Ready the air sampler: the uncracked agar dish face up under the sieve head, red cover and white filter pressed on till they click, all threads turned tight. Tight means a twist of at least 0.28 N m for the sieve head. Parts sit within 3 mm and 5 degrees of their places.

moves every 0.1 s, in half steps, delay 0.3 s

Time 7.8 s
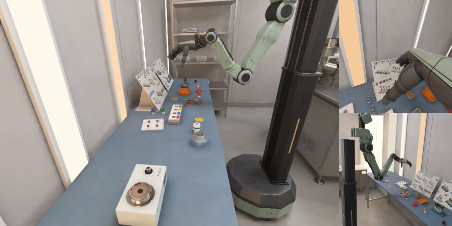C524 R509541550443581489444471578115t519487648i527625649m505626650r484626645e619570543

hold
Rm500498500
Ri497500500m500477498r500488501
Ri495500500m501448482r500451492
Ri493500499m502435455r502430465
Rm502452449r503439438
Rm502479463r504471444
Rm501495485
Rm501498492
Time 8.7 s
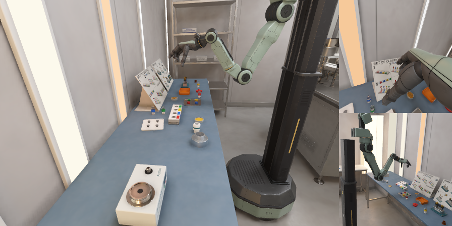C524 R509541550443581489444471578083t519487647i521622650m507557610r485555612e619570543

Rm500500495
Rm500500496r500500499 B499500503
B497500510
B494500520
B492500530
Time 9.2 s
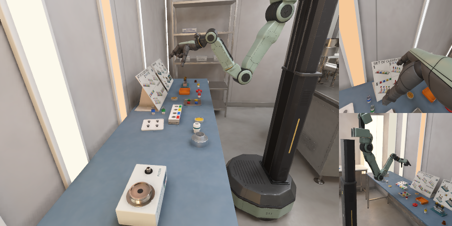C524 R509541550443581489444471578080t520487647i520621650m508552590r487548580e619570543

R502498496 B489500539
B487499546
B485499552
R502500498 B484499556
B483499560
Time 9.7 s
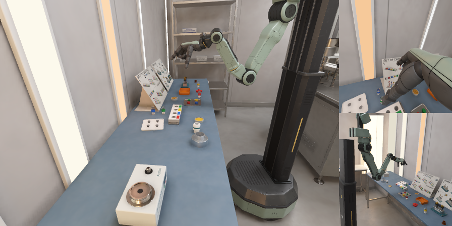C524 R515541528445581482435471570080t520487647i520621650m508552590r487548580e625570534

B482499563
B482499562
R500498500 B482499561
B483499558
B484499554
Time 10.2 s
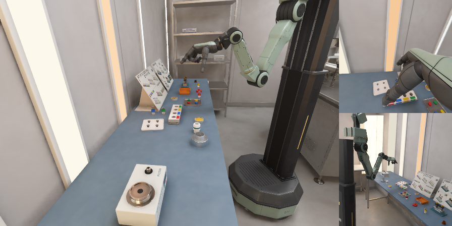C524 R534541489450581469420471553080t520487647i520621650m508552590r487548580e639570521

B486499548
B489499541
B491499533
R496502502 B493500524
B496500514
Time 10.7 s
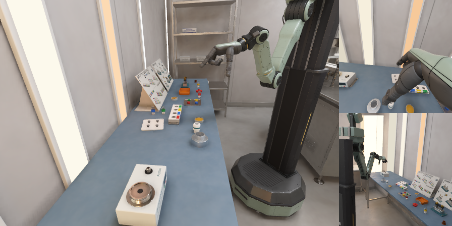C524 R557541461457581460411471536080t520487647i520621650m508552590r487548580e653570513

R497500503
hold
hold
R500500500
hold
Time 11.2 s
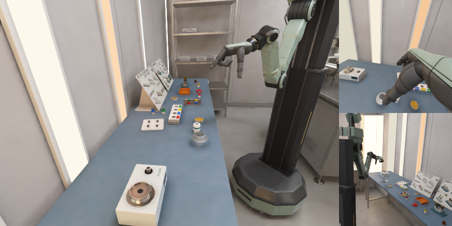C524 R563541455459581458410471532080t520487647i520621650m508552590r487548580e657570511

hold
hold
hold
R493518512498504499500t500502500i500499500
R487536528495510496500t500505501i500495500
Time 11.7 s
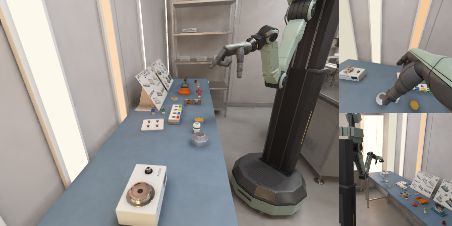C524 R563541455459581458410471532080t520487647i520621650m508552590r487548580e657570511

R480554543493514496500t500508501i500493500
R475566552493518496500t500510501i500494499
R477572556491520495500t500511500
R480574559491520495500t500511500i500495499
R483576561491520495500t500511500i500493500
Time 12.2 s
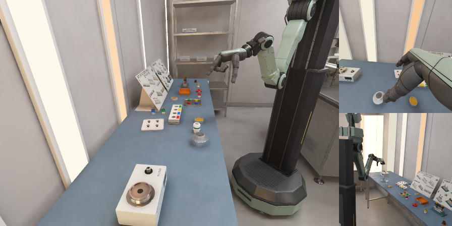C524 R558553463458581459413476542067t520495649i520611651m508552590r487548580e661573518

R487578562491520495500t499511500i499491500
R492576563491520495500t500509500i500491500m500500498r500500499
R495576566491520495500t500499500i500501500m500500499r499500500
R499576564491520495500t500499500i500501500
R504576564491520495500t500504500i500495500
